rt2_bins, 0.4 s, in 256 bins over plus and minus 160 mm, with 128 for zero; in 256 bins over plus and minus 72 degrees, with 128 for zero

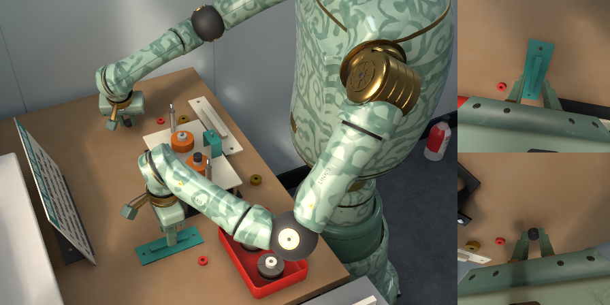R 559 -206 28, -4 -35 -93, 100 -7 -2, 21. L 470 210 47, 0 0 -100, 31 -95 0, 34. Base. Camera 440 1019 1059, -9 -72 -69, -99 13 0

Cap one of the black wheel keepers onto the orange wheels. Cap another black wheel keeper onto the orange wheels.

0 128 128 124 130 126 140 255 128 128 128 128 128 128 177 128 128 128
